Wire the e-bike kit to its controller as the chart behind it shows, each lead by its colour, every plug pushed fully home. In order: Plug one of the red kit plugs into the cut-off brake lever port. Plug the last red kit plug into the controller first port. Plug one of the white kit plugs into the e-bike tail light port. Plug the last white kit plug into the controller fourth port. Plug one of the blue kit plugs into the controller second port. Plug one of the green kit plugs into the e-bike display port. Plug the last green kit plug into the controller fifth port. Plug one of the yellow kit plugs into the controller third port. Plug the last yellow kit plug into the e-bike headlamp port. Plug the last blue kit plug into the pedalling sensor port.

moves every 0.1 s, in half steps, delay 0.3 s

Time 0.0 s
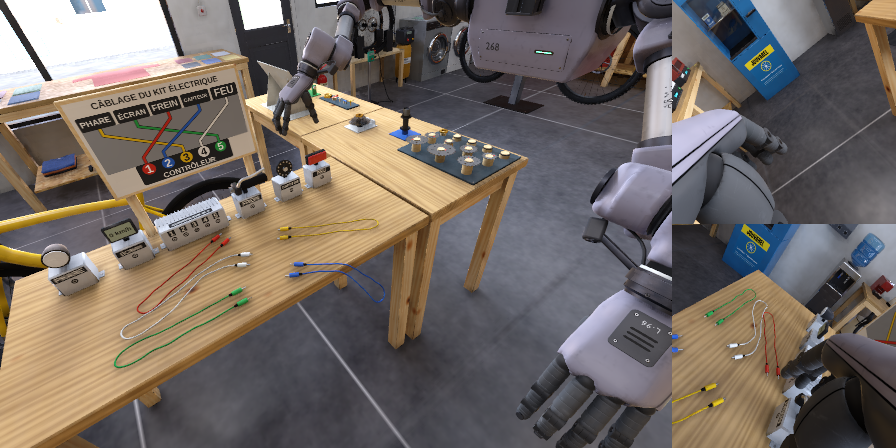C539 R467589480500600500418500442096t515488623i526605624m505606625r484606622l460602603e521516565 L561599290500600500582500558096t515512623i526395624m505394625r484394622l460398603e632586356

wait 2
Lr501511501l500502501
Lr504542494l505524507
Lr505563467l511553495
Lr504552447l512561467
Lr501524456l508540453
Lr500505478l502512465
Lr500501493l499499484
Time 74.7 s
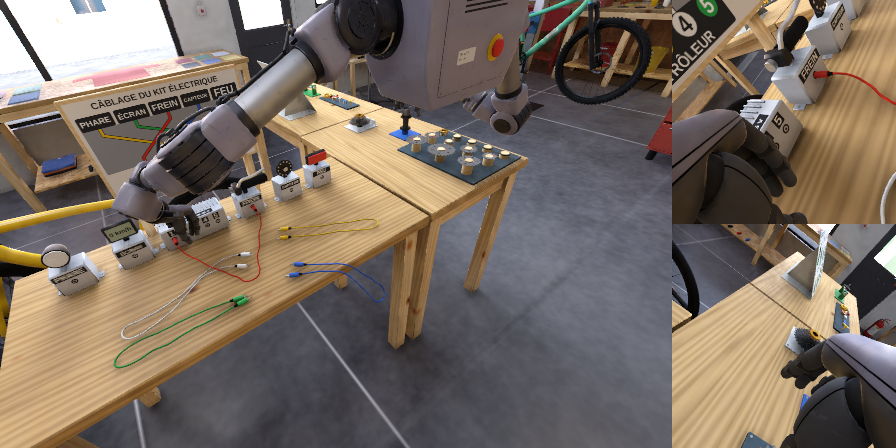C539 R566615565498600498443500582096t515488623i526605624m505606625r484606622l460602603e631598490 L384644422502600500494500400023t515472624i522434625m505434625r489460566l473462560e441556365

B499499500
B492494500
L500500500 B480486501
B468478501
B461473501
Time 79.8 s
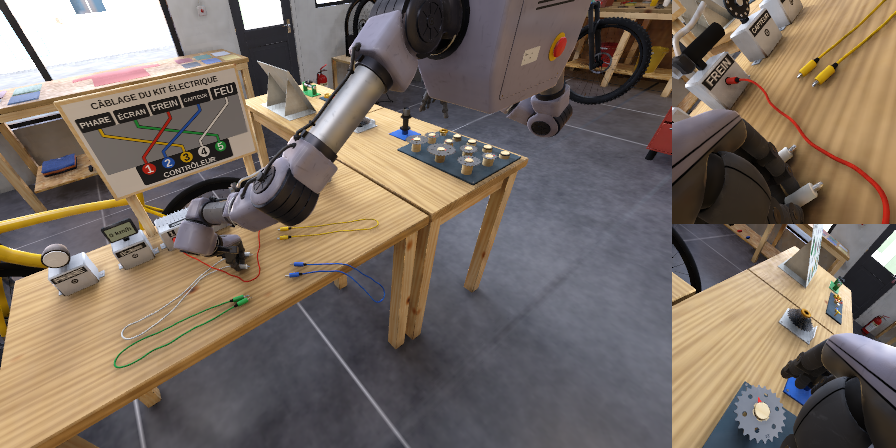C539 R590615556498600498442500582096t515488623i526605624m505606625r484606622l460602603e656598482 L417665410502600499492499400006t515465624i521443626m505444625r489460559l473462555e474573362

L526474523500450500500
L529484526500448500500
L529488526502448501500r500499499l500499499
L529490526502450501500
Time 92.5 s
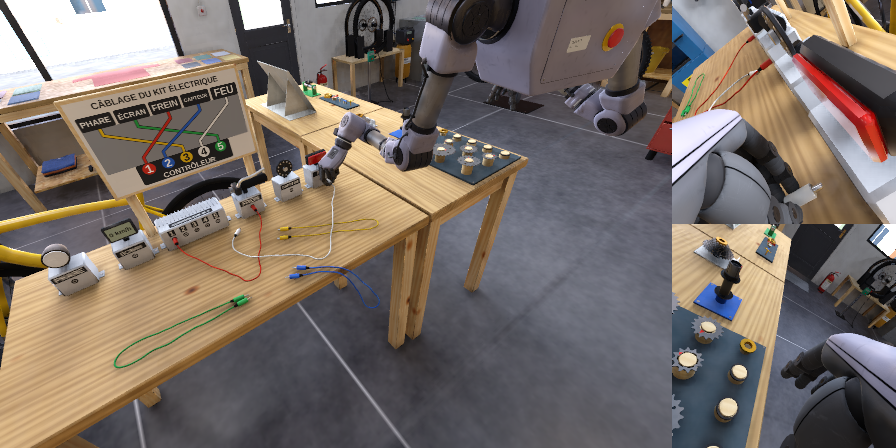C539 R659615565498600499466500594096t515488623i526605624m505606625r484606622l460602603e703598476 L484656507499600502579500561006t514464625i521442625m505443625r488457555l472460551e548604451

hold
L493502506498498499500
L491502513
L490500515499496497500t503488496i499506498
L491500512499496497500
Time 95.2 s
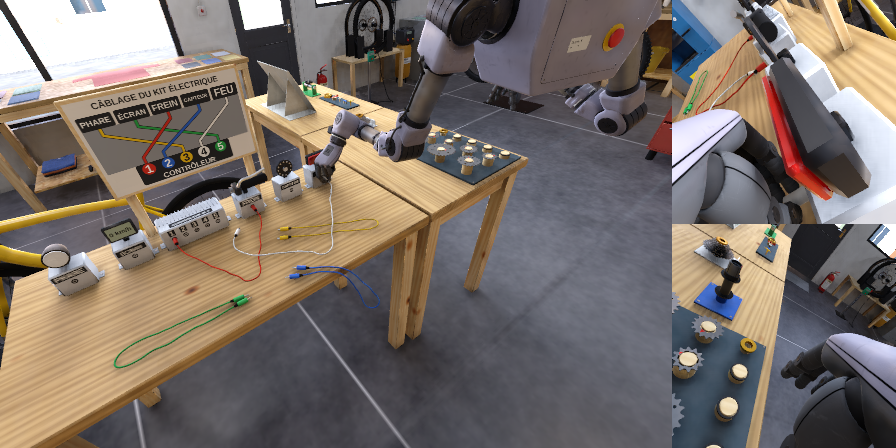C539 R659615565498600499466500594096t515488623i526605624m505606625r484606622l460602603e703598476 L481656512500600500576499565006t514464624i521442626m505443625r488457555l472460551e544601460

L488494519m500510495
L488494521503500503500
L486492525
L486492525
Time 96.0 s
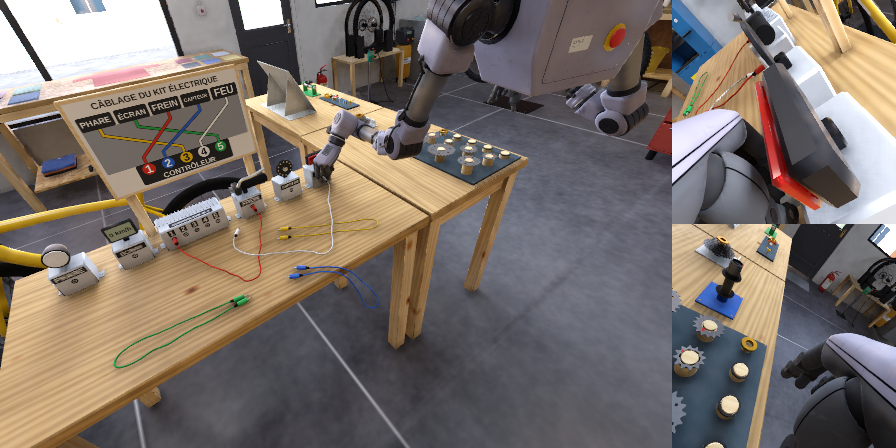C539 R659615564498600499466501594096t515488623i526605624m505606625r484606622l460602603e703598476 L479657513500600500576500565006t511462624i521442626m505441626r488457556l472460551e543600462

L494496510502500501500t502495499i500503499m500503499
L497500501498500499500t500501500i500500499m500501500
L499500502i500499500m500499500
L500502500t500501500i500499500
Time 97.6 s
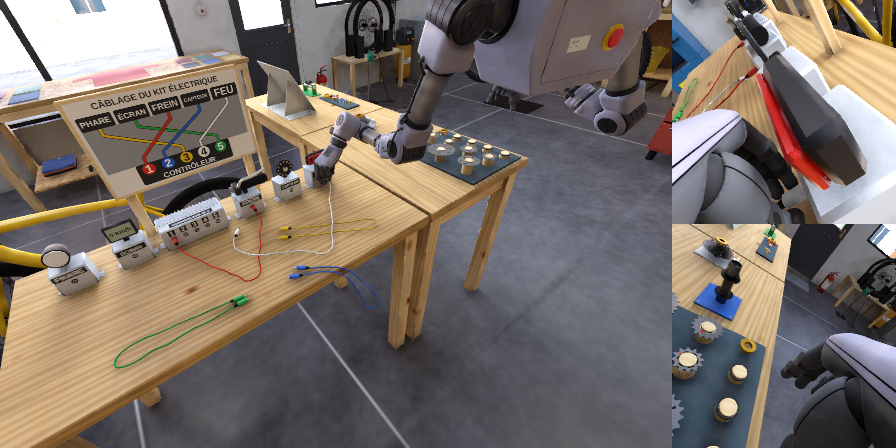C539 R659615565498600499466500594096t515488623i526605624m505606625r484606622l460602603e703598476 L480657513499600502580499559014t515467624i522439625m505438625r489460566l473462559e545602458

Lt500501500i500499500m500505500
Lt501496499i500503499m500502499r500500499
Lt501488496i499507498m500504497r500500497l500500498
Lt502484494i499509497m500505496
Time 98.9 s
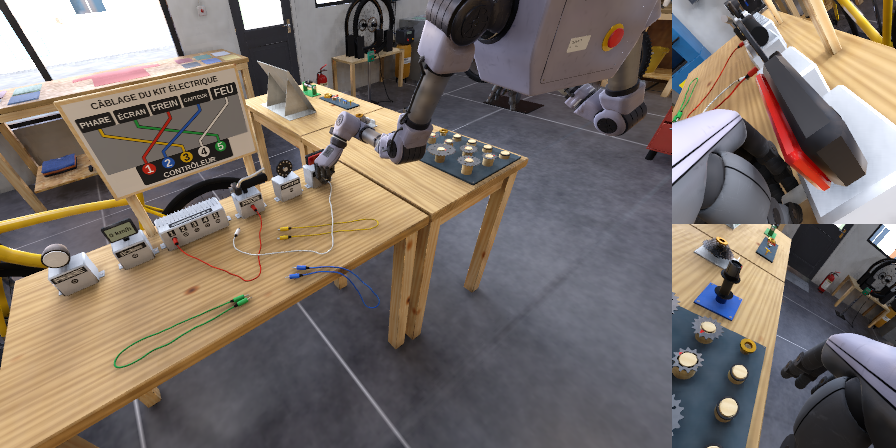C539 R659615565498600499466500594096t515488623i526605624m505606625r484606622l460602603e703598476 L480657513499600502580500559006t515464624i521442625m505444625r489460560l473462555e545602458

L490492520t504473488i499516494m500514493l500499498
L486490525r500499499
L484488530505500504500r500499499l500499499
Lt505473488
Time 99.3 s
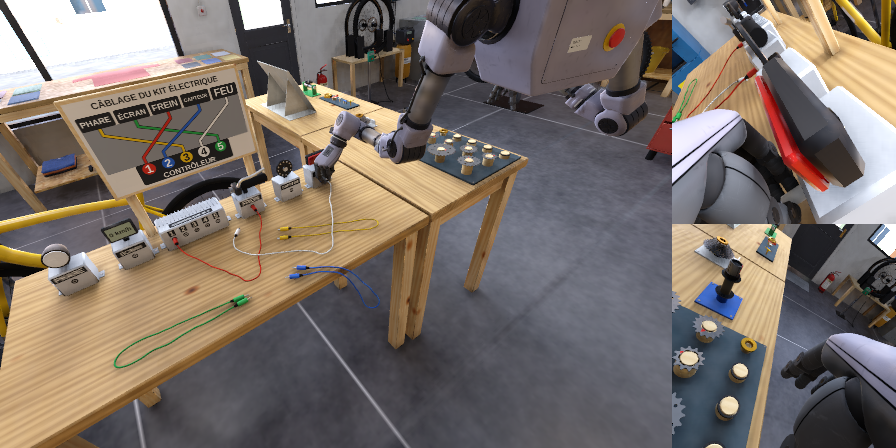C539 R659615564498600499466501594096t515488623i526605624m505606625r484606622l460602603e703598476 L480657513500600502581499559005t514463624i521442626m505443625r488458557l472461552e544601459

L489490524506502502500
hold
hold
L492494514502502501500
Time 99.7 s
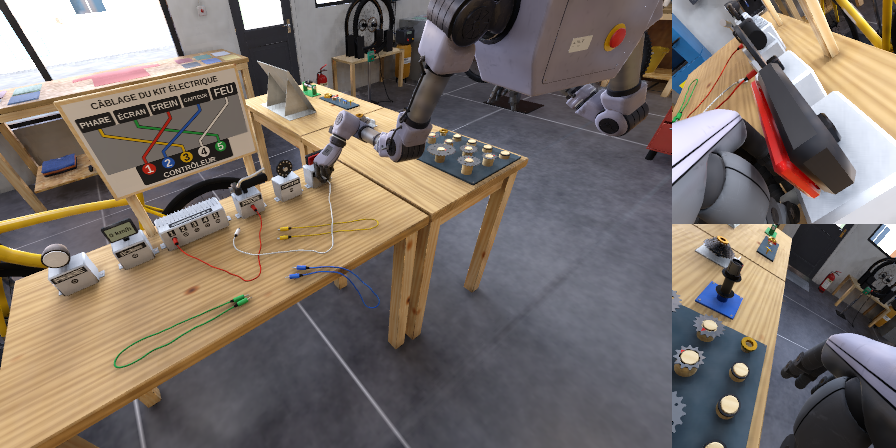C539 R659615564498600499466501594096t515488623i526605624m505606625r484606622l460602603e703598476 L479657514499600502580500560005t513462624i521442626m505443625r488457556l472460551e544601460

L498496506
L503500499500500500500
L504502495
L504502495498500499500
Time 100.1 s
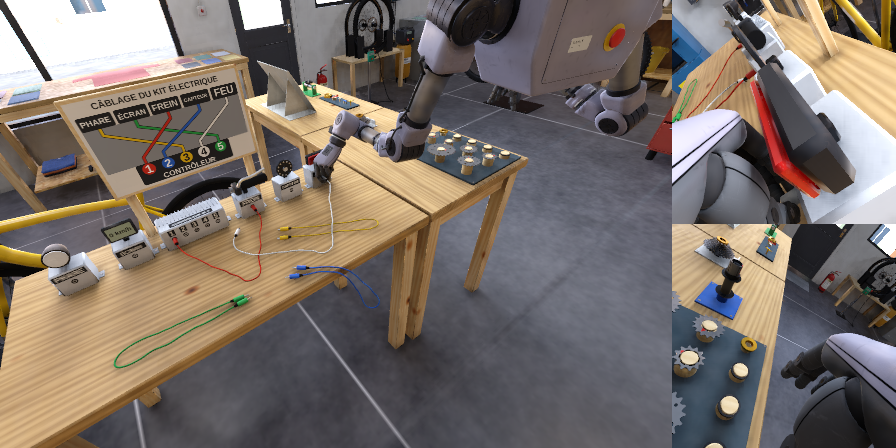C539 R659615564498600499466501594096t515488623i526605624m505606625r484606622l460602603e703598476 L479657514500600501581499559005t513463624i521442626m505443625r488457556l472460551e544601460

Lt503480492i499513495m500511495
Lt503478491i499514495
Lt504475489i499515494m500513493
L501500498t504472488i499516494m500514493
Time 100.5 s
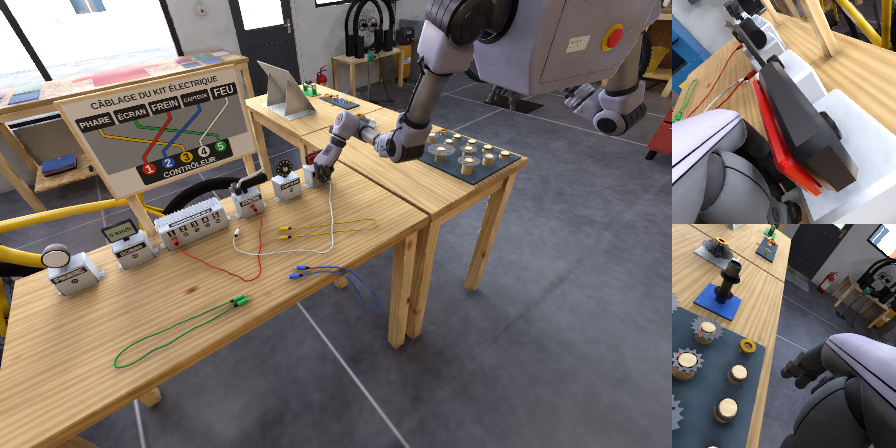C539 R659615565498600499466500594096t515488623i526605624m505606625r484606622l460602603e703598476 L480657514499600501581500559005t514463624i521442626m505444625r488457556l472460551e544601459

hold
hold
hold
L501500498
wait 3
Li499517493
Lt504476490i499514495m500512494r500500501l500501501
Lt502490496i500505497m500503497r500502505l500501504
Lt501504499i500496499m500494499r500503509l500502505
Lt501509500i501493499m500491500l501503506
L500500500t501510501i501493500m500491501r500501506l500502505
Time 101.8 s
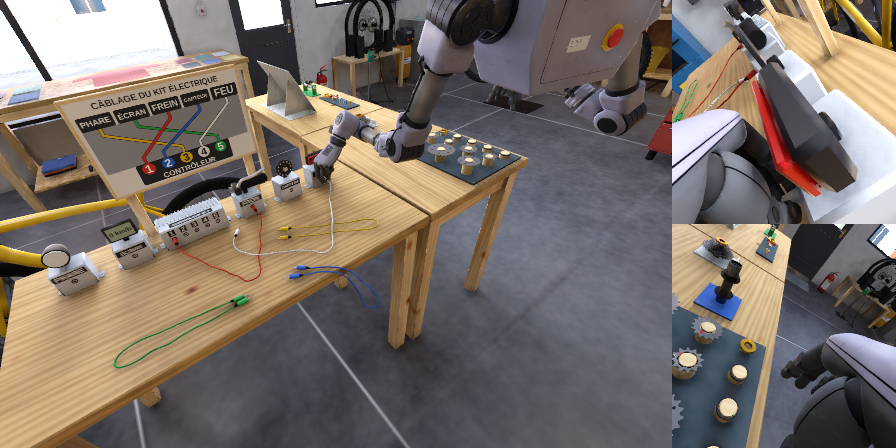C539 R659615565498600499466500594096t515488623i526605624m505606625r484606622l460602603e703598476 L480657514500600501581500559005t514463624i521442626m505444625r488457556l472460551e544601459

Lm500495501
Lt500502500i500498500
hold
Li500501500l500500501
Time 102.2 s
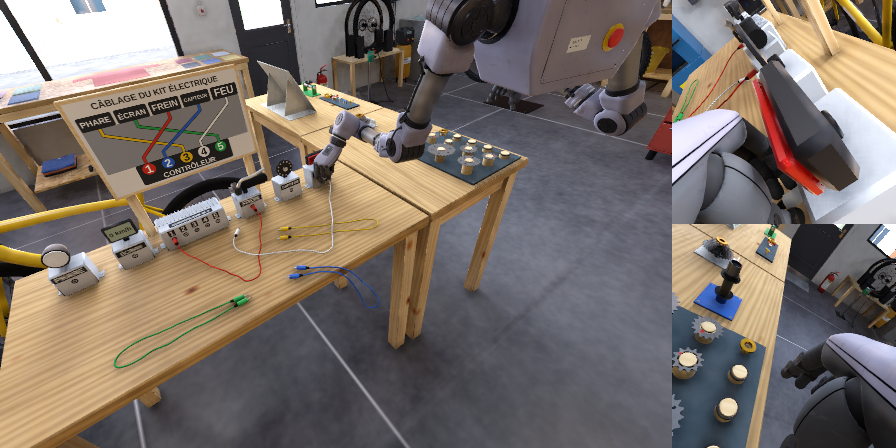C539 R659615565498600499466500594096t515488623i526605624m505606625r484606622l460602603e703598476 L480657513500600501580500559019t515470624i522436625m505436625r489460565l473463558e544601459

hold
L499490491500502500500
L500474477500506500500
L488468459500516500500
L468472443500526500500
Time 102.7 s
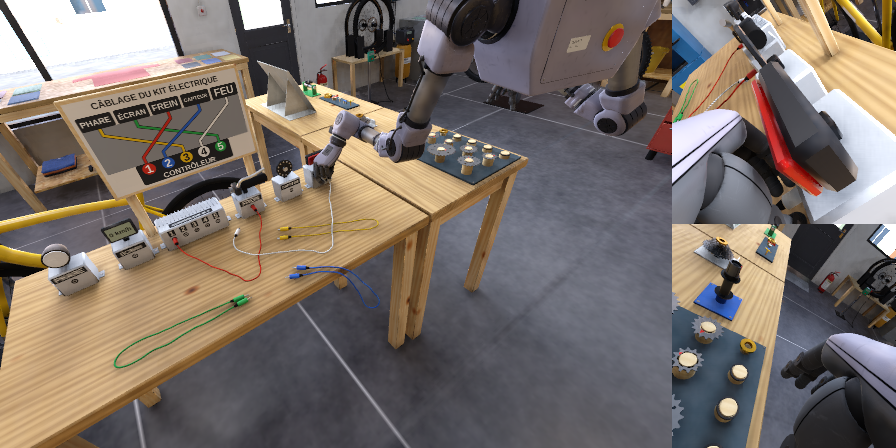C539 R659615565498600499466500594096t515488623i526605624m505606625r484606622l460602603e703598476 L480657514500600501581500559022t515472624i522435625m505434625r489460566l473463560e544601459

L453476433500534500500
L448480430500538500500
L446486434501538498500
L444486433503538499500
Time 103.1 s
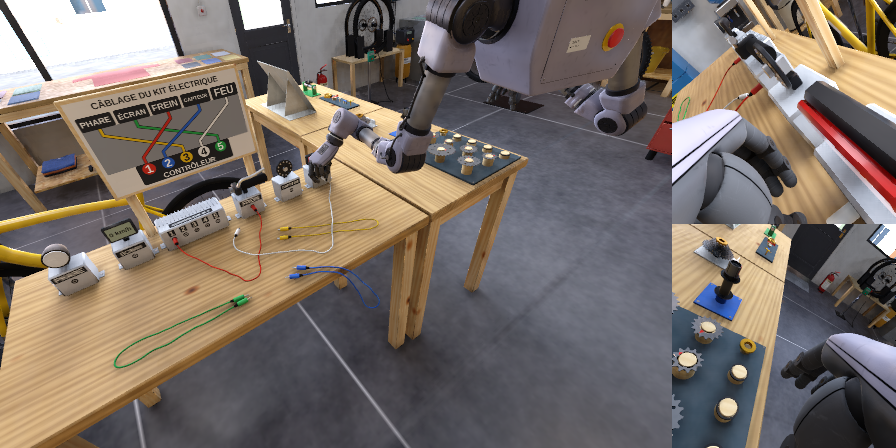C539 R659615565498600499466500594096t515488623i526605624m505606625r484606622l460602603e703598476 L475650504500600501589500546022t515472624i522435625m505434625r489460566l473463560e542604448

L444486433502536501500
L447486437500536500500
L455486444500534500500
L463488456502526501500
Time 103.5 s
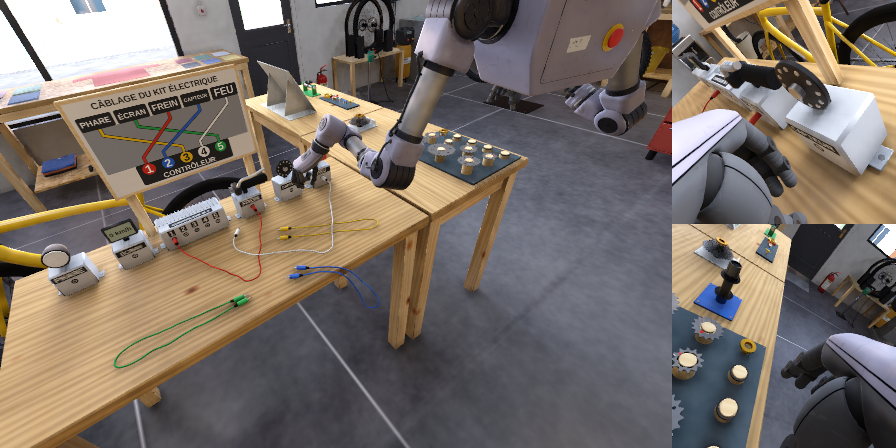C539 R659615565498600499466500594096t515488623i526605624m505606625r484606622l460602603e703598476 L463647489500600502598499519022t515472624i522435625m505434625r489460566l473463560e530601423

L478494472502516501500
L491498490
hold
hold
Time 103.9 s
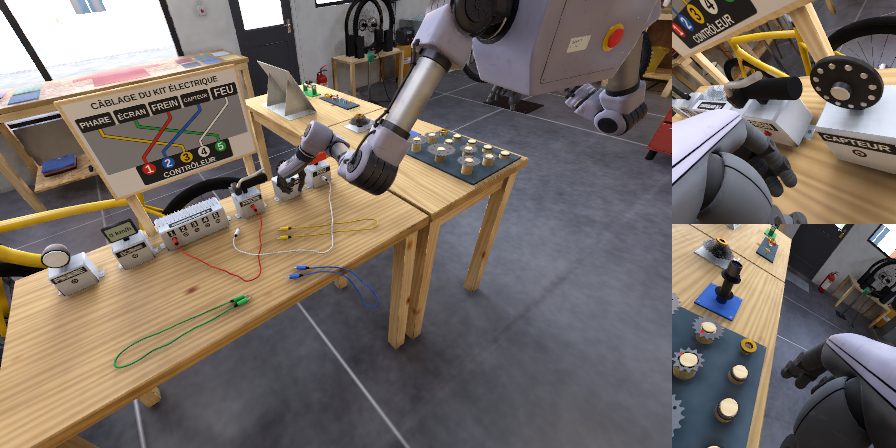C539 R659615565498600499466500594096t515488623i526605624m505606625r484606622l460602603e703598476 L454644477500600502600500496022t515472624i522435625m505434625r489460566l473463560e515588402

hold
B499504500
B496513500
B493526500
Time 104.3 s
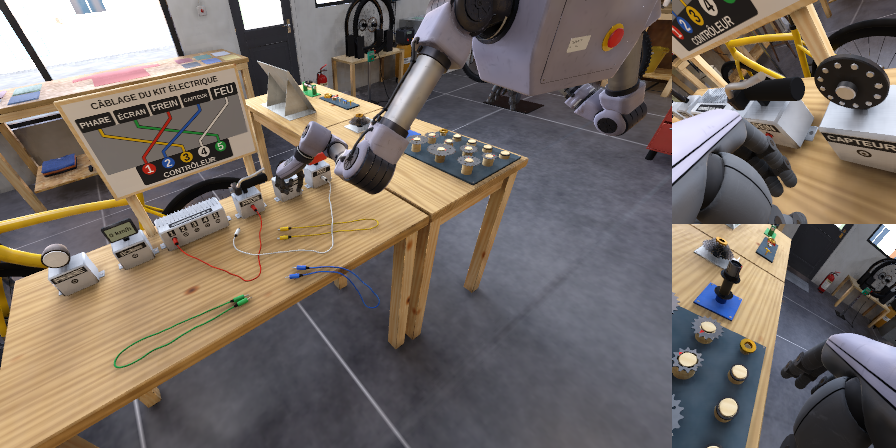C539 R659615565498600499466500594096t515488623i526605624m505606625r484606622l460602603e703598476 L453644477500600502600500495022t515472624i522435625m505434625r489460566l473463560e513585400

B490537500
B488547500
B486555500
B484559499
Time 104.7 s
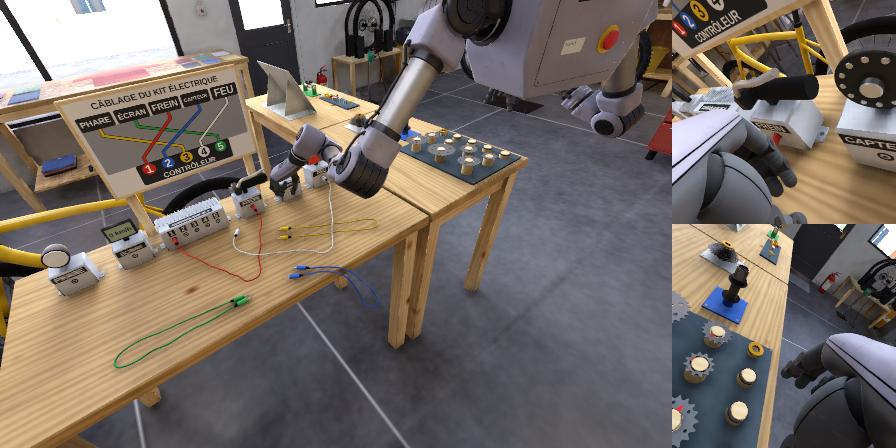C539 R653615560498600499466500594096t515488623i526605624m505606625r484606622l460602603e698598473 L447644472500600502600500495022t515472624i522435625m505434625r489460566l473463560e508585397

B484559499
B485557500
B486552500
B488545500
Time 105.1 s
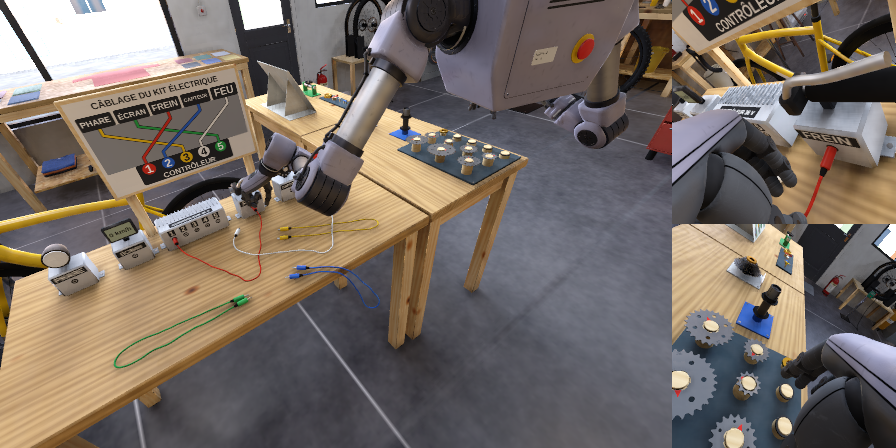C539 R632615545498600499466500594096t515488623i526605624m505606625r484606622l460602603e679598459 L426644458500600502600500495022t515472624i522435625m505434625r489460566l473463560e489585383

B490536500
B494524500
B497511500
hold
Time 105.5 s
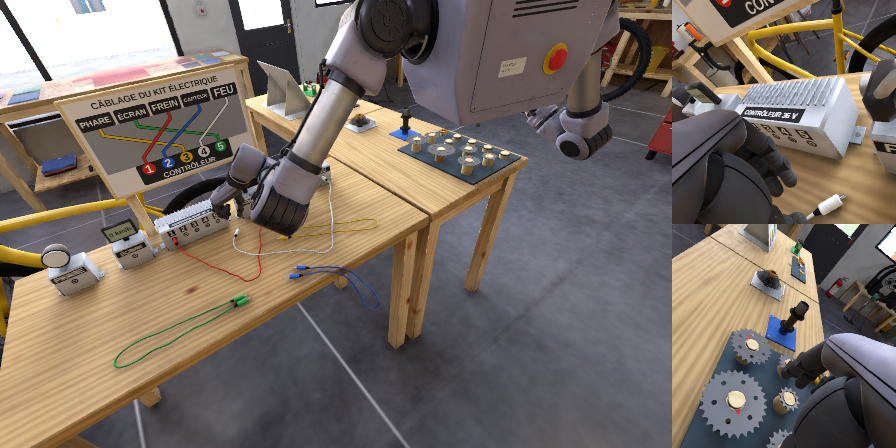C539 R613615532498600499466500594096t515488623i526605624m505606625r484606622l460602603e659598445 L407644445500600502600500495022t515472624i522435625m505434625r489460566l473463560e469585369

hold
hold
hold
hold
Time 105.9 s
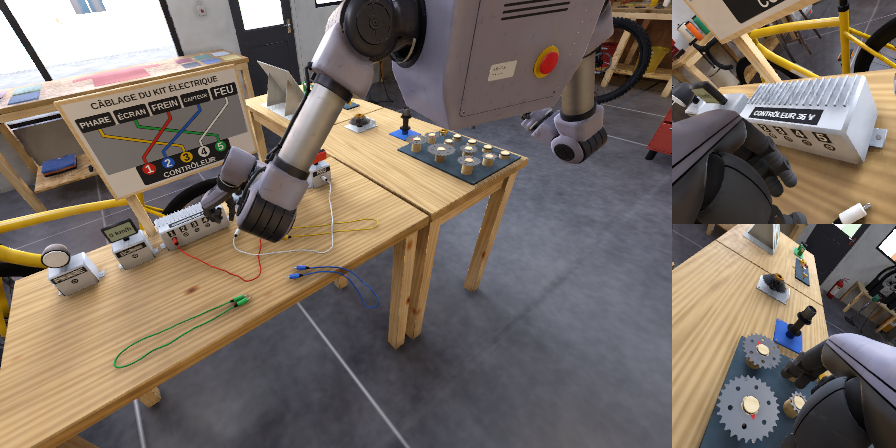C539 R609615530498600499466500594096t515488623i526605624m505606625r484606622l460602603e653598441 L404644442501600502600500495022t515472624i522435625m505434625r489460566l473463560e463585365

hold
L503524510500504500500
L503550520500506500500
L508568524500506500500
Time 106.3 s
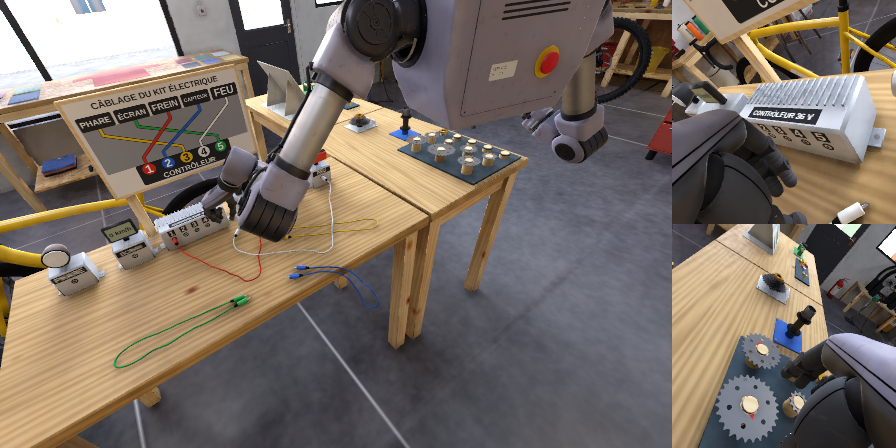C539 R609615530498600499466500594096t515488623i526605624m505606625r484606622l460602603e654598441 L404644442500600502600500495022t515472624i522435625m505434625r489460566l473463560e463585365

L507568522500506500500
L503558514
L500544504
L501532498
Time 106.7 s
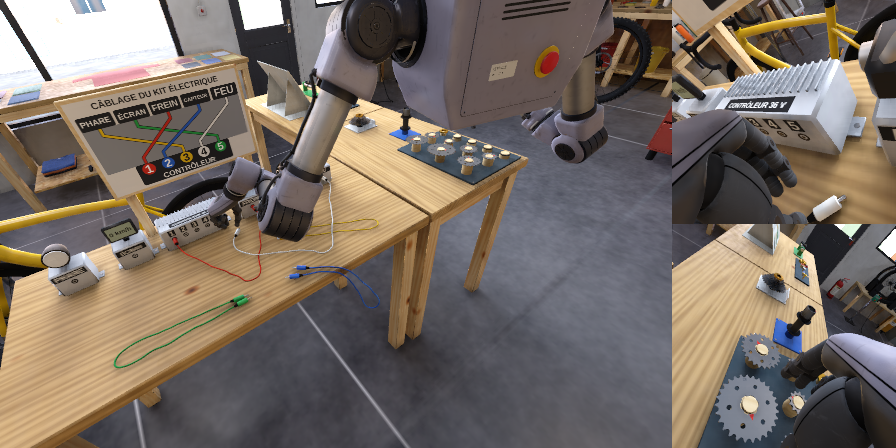C539 R609615530498600499466500594096t515488623i526605624m505606625r484606622l460602603e653598441 L405655446501600502600499491022t515472624i522435625m505434625r489460566l473463560e470592372

L501522496
L501512498
hold
hold
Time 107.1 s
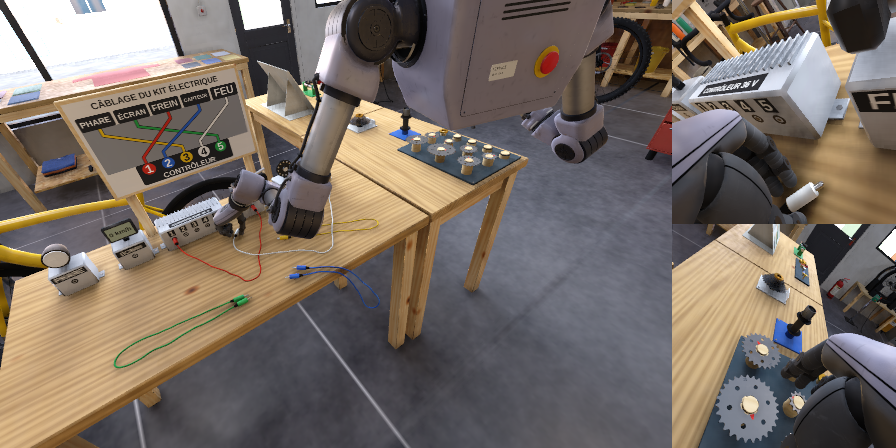C539 R609615530498600499466500594096t515488623i526605624m505606625r484606622l460602603e653598441 L405664447501600502600499490022t515472624i522435625m505434625r489460566l473463560e475597378

Li500501500m500501500
L501502498t500496500i500504500m500504500
hold
Li500504500m500504500
L501504498t500496500i500504500m500504500
L501506498t500496500i500504500m500504500
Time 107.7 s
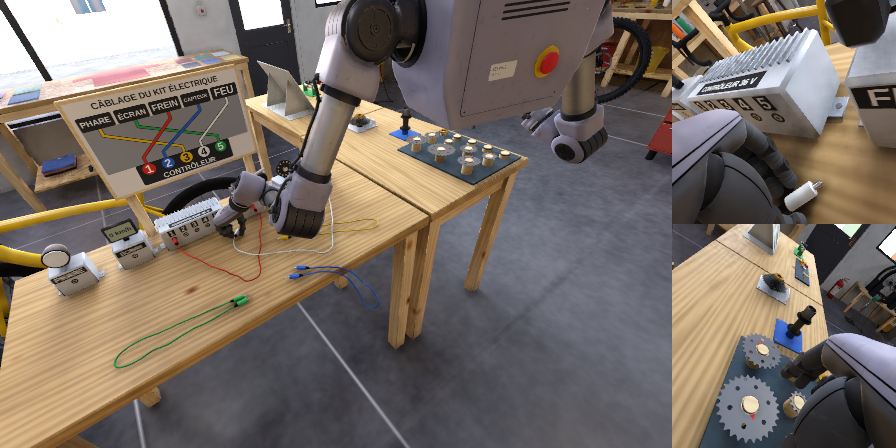C539 R609615530498600499466500594096t515488623i526605624m505606625r484606622l460602603e653598441 L405665447501600502599499490021t515472624i522436625m505436625r489460566l473463560e475597378

Lt500495500i500504500m500504500
Lt500494500i500505500m500504500
Lt501493499i500505500m500504500
Lt501492499i500505500m500504500
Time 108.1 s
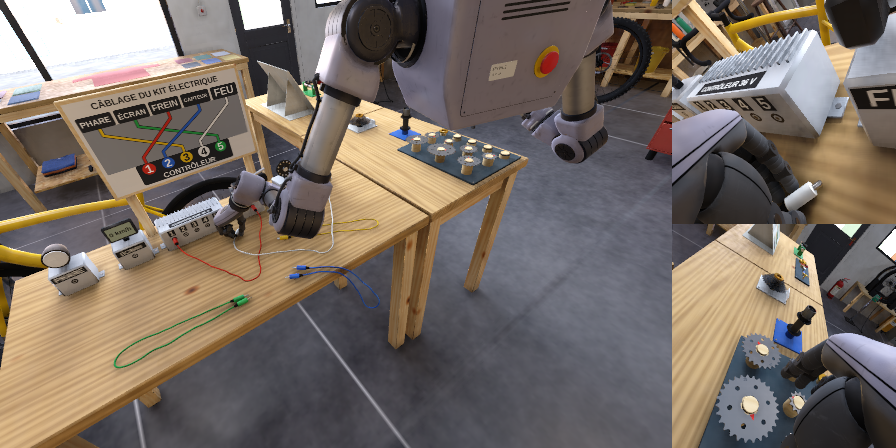C539 R609615530498600499466500594096t515488623i526605624m505606625r484606622l460602603e653598441 L405665447501600502599499490014t515470625i521441625m505441625r489460566l473463560e475597378

L500506496t501496499i500500499m500505500
L500504496t501492498i500503499m500500499l500500499
Lt501488497i500505498m500501498r500499498l500500498
Lt501484496i499507498m500502498r500500497l500500497
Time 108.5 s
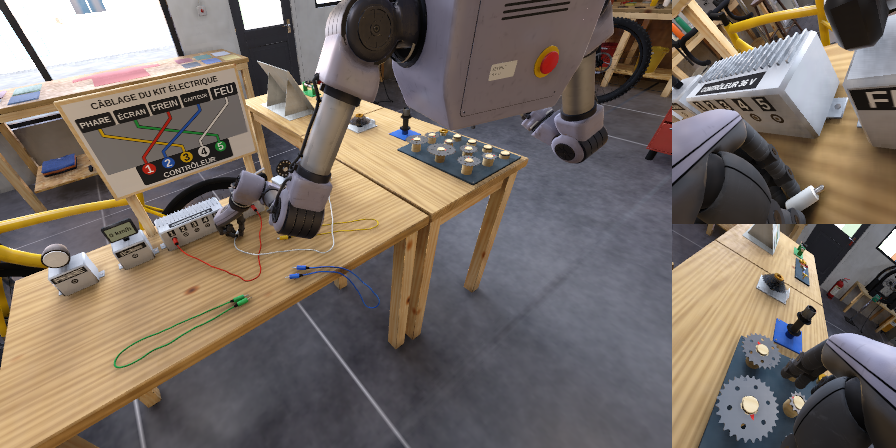C539 R609615530498600499466500594096t515488623i526605624m505606625r484606622l460602603e653598441 L405665448501600502599499490009t514469625i521445626m505446625r489460566l473463560e475597378

L501502498m500504498
Li499508497r500500497l500500497
Lm500505498r500500497
Ll500500498
